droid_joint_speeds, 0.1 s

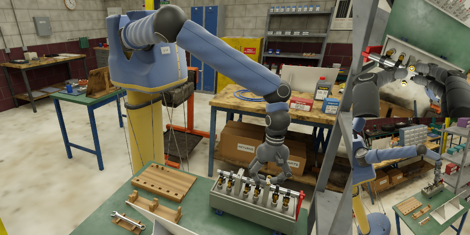R joints 103 28 -137 72 -54 22 -76, 939 -349 176, 1 0 -100, -84 -54 -1, 13, tips 0 -19 159, 15 17 160, -15 16 160. Torso joints 888. Camera 1124 -1098 763, -59 70 -41, 77 64 -2

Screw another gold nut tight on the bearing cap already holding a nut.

[0.17, -0.12, -0.44, 0.09, 0.40, 0.20, -1.81, 0.91, 0.000, 0.000, 0.000, 0.000, 0.000, 0.000, 0.000, 0.000, 0.000, 0.000]
